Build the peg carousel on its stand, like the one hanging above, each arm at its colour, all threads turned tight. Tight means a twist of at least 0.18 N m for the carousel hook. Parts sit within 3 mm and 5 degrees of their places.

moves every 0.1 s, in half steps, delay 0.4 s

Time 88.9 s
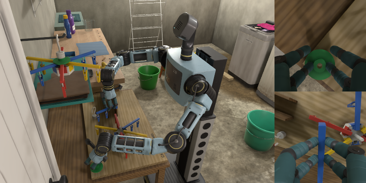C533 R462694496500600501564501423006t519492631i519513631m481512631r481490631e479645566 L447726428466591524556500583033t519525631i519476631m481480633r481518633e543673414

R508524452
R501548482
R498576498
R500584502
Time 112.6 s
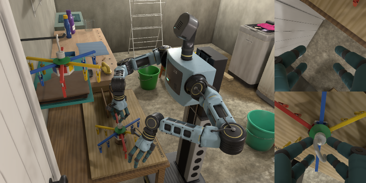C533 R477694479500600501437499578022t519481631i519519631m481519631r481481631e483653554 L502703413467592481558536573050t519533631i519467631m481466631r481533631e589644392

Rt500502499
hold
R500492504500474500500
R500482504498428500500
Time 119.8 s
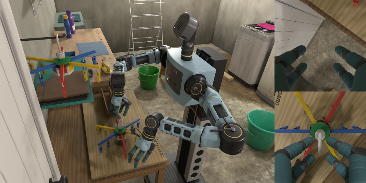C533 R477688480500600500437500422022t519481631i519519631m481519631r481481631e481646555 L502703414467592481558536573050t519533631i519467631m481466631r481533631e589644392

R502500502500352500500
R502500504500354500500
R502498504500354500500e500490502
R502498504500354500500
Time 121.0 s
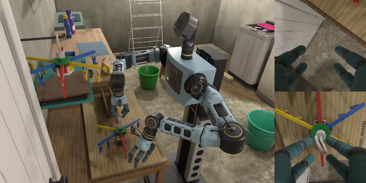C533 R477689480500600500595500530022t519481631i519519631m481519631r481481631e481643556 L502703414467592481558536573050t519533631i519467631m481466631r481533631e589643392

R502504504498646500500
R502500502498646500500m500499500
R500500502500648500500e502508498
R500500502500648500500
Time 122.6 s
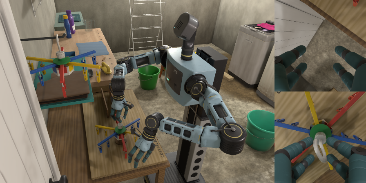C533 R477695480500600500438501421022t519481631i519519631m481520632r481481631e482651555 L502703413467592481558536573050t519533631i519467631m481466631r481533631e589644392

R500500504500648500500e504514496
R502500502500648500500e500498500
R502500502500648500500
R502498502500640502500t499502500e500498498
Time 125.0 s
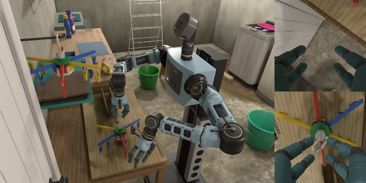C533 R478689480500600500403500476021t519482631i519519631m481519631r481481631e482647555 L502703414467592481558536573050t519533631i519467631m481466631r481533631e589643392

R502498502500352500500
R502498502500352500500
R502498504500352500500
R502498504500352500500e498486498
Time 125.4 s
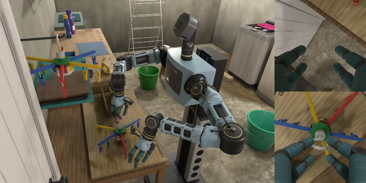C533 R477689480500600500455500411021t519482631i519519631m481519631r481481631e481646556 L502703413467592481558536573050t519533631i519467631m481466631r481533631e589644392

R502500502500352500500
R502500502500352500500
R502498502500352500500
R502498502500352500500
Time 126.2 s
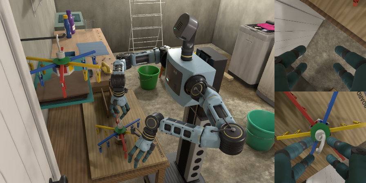C533 R477689480500600500595500469021t519482631i519519631m481519631r481481631e481643556 L502703413467592481558536573050t519533631i519467631m481466631r481533631e589644392

R502534504500540502500
R502524502500610500500
R500512502500638500500
R502504502500646500500e502510500
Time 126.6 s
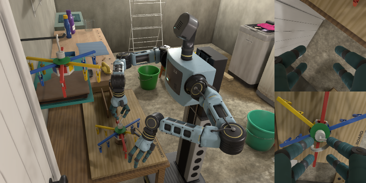C533 R478690479500600501586499550021t519482631i519519631m481519631r481481631e481642556 L502703413467592481558536573050t519533631i519467631m481466631r481533631e589644392

R502502502500648500500
R502500502500648502500
R502498504500648500500i500501500e500504500
R502498504500648500500
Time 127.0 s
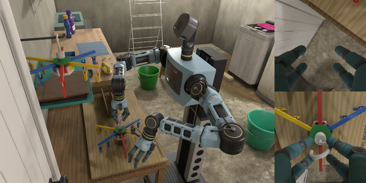C533 R477695480500600501599500514021t519482631i519519631m481519631r481481631e481646556 L502703414467592481558536573050t519533631i519467631m481466631r481533631e589644392

R500500504500648500500
R502500502500648500500
R502500502500646500500
R502498502500646502500
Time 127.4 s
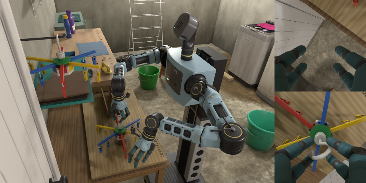C533 R478695480500600500575500434021t519482631i519519631m481519631r481481631e481647556 L502703414467592481558536573050t519533631i519467631m481466631r481533631e589644392

R502500502500648502500
R502500502500648502500e502508498
R502500502498648500500
R500500504498648500500r500500501
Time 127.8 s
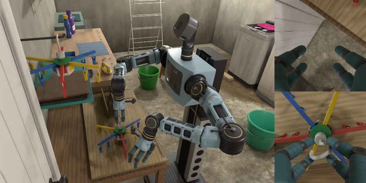C533 R478695480501600500499500400022t519482631i519519631m481519631r481481631e482649556 L502703413467592481558536573050t519533631i519467631m481466631r481533631e589644392

R500500504498648500500t500499501
R500498502500648500500
R502498502500648500500
R502500502500648500500i500500501e506516494
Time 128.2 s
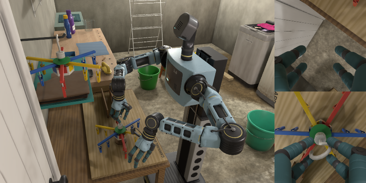C533 R478695480500600500418500443022t519482631i519519631m481519631r481481631e482651556 L502703413467592481558536573050t519533631i519467631m481466631r481533631e589644392

R502500504500648500500
R502500502500648500500
R502500502500640500500
R502500502502600500500r500501499e504508494
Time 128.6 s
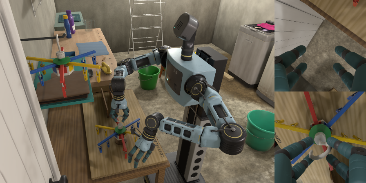C533 R477695479500600500401500515023t519481631i519519631m481519631r481481632e483654555 L502703413467592481558536573050t519533631i519467631m481466631r481533631e589644392

Ri500500499
hold
R502498502500504502500
hold
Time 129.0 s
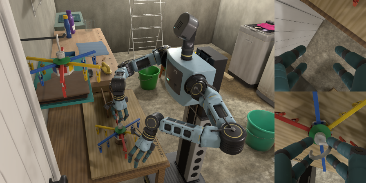C533 R477695480500600500446500584022t519481632i519519632m481519631r481480632e484657554 L502703414467592481558536573050t519533631i519467631m481466631r481533631e589644392

hold
hold
R500488504500452500500
R500476504500404498500e490464505
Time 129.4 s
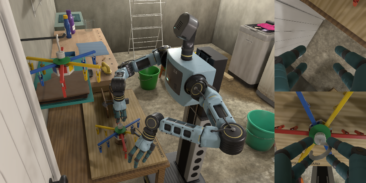C533 R478695480500600500467500594023t519481632i519519631m481519631r481481631e484657554 L502703413467592481558536573050t519533631i519467631m481466631r481533631e589644392

R500466504500368498500e486448505
R500464502498358498500e488450503
R500474502498354500500e492466501
R502484502498354500500e496480502
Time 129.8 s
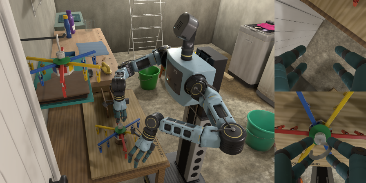C533 R478695480500600500463500593023t519481632i519519631m481519631r481481631e484657554 L502703413467592481558536573050t519533631i519467631m481466631r481533631e589644392

R502494504500352500500e498486500
R502496504500354500500
R502498504500354500500
R502500502500354500500
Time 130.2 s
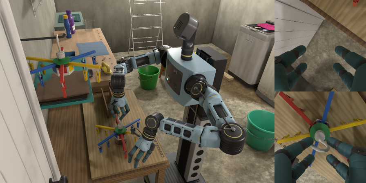C533 R477690480500600500408500539023t519481632i519519631m481519631r481481631e482649555 L502703413467592481558536573050t519533631i519467631m481466631r481533631e589644392

R502500502500352500500
R502498502500352500500e498486500
R502498502500352500500
R502498502500354500500
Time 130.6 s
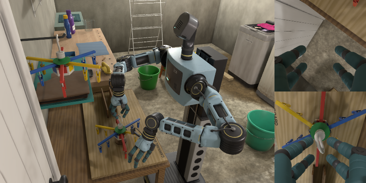C533 R477689480500600500410500456023t519481632i519519631m481519631r481481631e482647555 L502703414467592481558536573050t519533631i519467631m481466631r481533631e589643392

R502498502500354500500
R500498502500354500500
R500500502500354500500e498486496
R502500502500352500500
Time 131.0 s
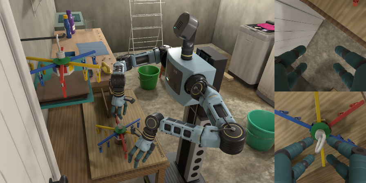C533 R477689480500600500475500403023t519481632i519519631m481519631r481481631e481645556 L502703413467592481558536573050t519533631i519467631m481466631r481533631e589643392

R502500504500352500500
R502498504500352500500
R502498504500354500500
R502500502500354500500e500490496
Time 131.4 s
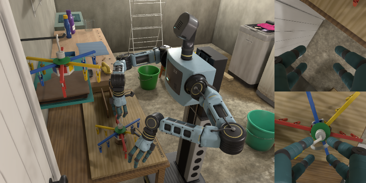C533 R477689480500600500556500417023t519481632i519519631m481519631r481481631e481644556 L502703413467592481558536573050t519533631i519467631m481466631r481533631e589644392

R502510502500354500500
R502522502500368500500
R502532502500448500500
R502534502500540502500
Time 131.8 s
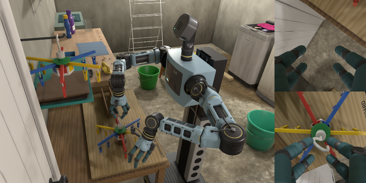C533 R477689480500600500599500488023t519481632i519519631m481519631r481481631e481643556 L502703413467592481558536573050t519533631i519467631m481466631r481533631e589644392

R502524502498610502500
R502512502498638502500e502512502
R502502504500646500500e502508500
R500500504500646500500m500499500
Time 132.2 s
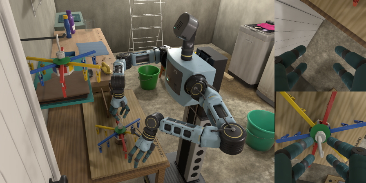C533 R477692480500600501582500557023t519481632i519519631m481519631r481481631e481643556 L502703413467592481558536573050t519533631i519467631m481466631r481533631e589644392

R500500502500648500500t500501499
R502500502500648500500m500498500e502510500
R502500502500648500500
R502500502500646500500m500497500
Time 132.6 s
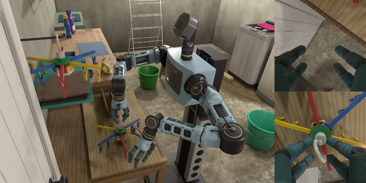C533 R477695480500600500600500491023t519480632i519519631m481520631r481481631e481646556 L502703414467592481558536573050t519533631i519467631m481466631r481533631e589643392

R502500502500646500500e502510498
R502500502500646500500m500497500
R500500504500648500500t499501500
R500500504500648500500m500497499
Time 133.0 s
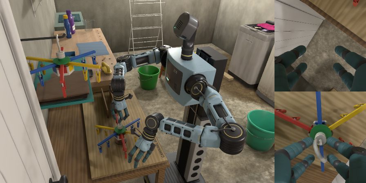C533 R477695480500600500558500419023t519480631i519519631m481521631r481481631e481648556 L502703413467592481558536573050t519533631i519467631m481466631r481533631e589643392

R500500504500648500500t499502500e502510498
R502500502500648502500t500502500m500497499
R502500502500646502500m500497499
R502500502500646502500
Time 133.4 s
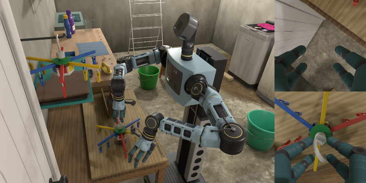C533 R477695480500600501467501406023t518480631i519519631m481520632r481481631e482650555 L502703413467592481558536573050t519533631i519467631m481466631r481533631e589644392

R502498504498646500500
R502500504498648500500e504516498
R502498504500648500500
R502500502500648500500
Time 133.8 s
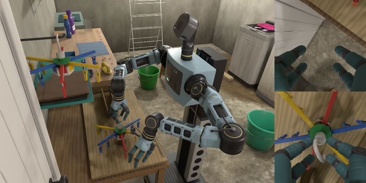C533 R477695480500600500411500454022t518481631i519519631m481519631r481481631e482652555 L502703413467592481558536573050t519533631i519467631m481466631r481533631e589644392

R502500502500648500500
R502500502500640502500t500502499
R502498502500600500500e504510494
R502498502
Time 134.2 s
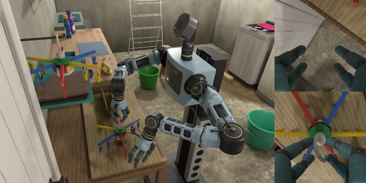C533 R477695480501600500407501536023t518481631i519519631m481519631r481481631e483655555 L502703413467592481558536573050t519533631i519467631m481466631r481533631e589644392

R502498502500518500500
hold
Rt501502499
hold
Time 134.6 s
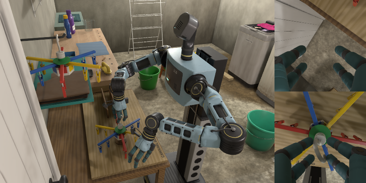C533 R477695480500600499464501593022t518481631i519519631m481519631r481481631e484658554 L502703413467592481558536573050t519533631i519467631m481466631r481533631e589644392

R502492504500474500500t501502500
R502482504502428500500t500502500e492472499
R502470504502386502500e486450503
R502464502500362502500t499500500m500501500e486446503
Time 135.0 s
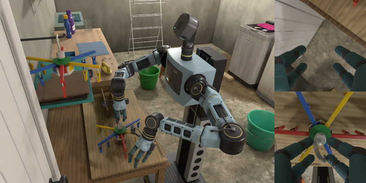C533 R477695480500600500468500595022t519481631i519519631m481519631r481481631e484658554 L502703413467592481558536573050t519533631i519467631m481466631r481533631e589644392

R502466502500354500500t499499500e490456501
R500474502500352498500e494468500
R500484504500352498500t500499500
R500490502500352498500
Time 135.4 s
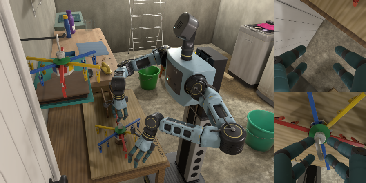C533 R477693480500600501439499580021t519483631i519519631m481517631r481481631e483654554 L502703413467592481558536573050t519533631i519467631m481466631r481533631e589644392

R502496504500352500500
R502498502500352500500
R502500502500352500500
R502498502500352500500e498484500
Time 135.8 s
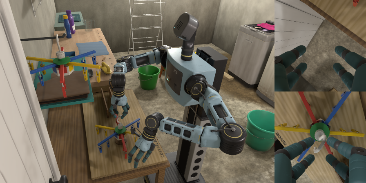C533 R477688480500600500400500507022t518482631i519519631m481518631r481481631e482648555 L502703413467592481558536573050t519533631i519467631m481466631r481533631e589644392

R502498502500352500500
R502498504500352500500
R502500504500352498500
R502500502500352498500
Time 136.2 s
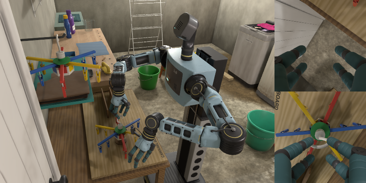C533 R477688480500600500430500429022t518481631i519519631m481518631r481481631e481647555 L502703414467592481558536573050t519533631i519467631m481466631r481533631e589644392

R502498502500352500500
R502498502500352500500e500490500
R502498502500352500500
R502500502500352500500
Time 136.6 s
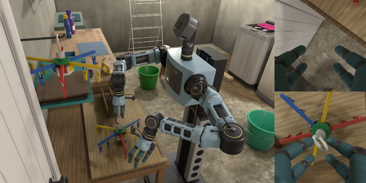C533 R477688480500600500509500400022t518481631i519519631m481518631r481481631e481645556 L502703413467592481558536573050t519533631i519467631m481466631r481533631e589644392

R502500502500352500500
R502498502500352500500
R502498502500352500500e500492500
R502498502500352500500
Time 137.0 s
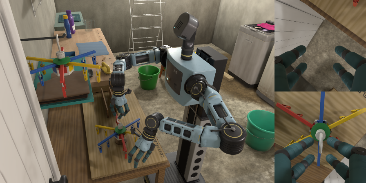C533 R477688480500600500581500442022t518481631i519519631m481518631r481481631e481643556 L502703413467592481558536573050t519533631i519467631m481466631r481533631e589643392

R502498504500378500500
R502500504500422500500
hold
hold
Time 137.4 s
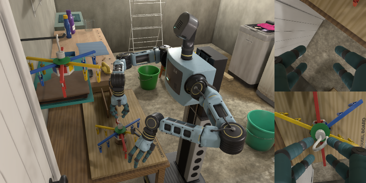C533 R477688480500600501597499524022t518481631i519519631m481518631r481481631e481643555 L502703413467592481558536573050t519533631i519467631m481466631r481533631e589643392

hold
hold
R502518502498502500500t500504500i500496500m500496500r500505500
R502538500
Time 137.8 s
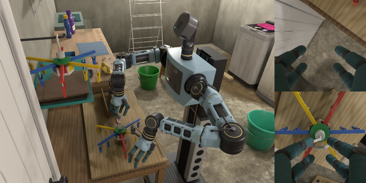C533 R477688480500600501570499571022t518481631i519519631m481518631r481481631e481642555 L502703413467592481558536573050t519533631i519467631m481466631r481533631e589643392

R502556502498510500500t500504500i500496500m500496500r500505500
R500558502498526500500t500504500i500496500m500496500r500505500
R502542502498562502500t500504500i500496500m500496500r500505500e502520504
R500522502500594502500t500504500i500496500m500496500e502512500
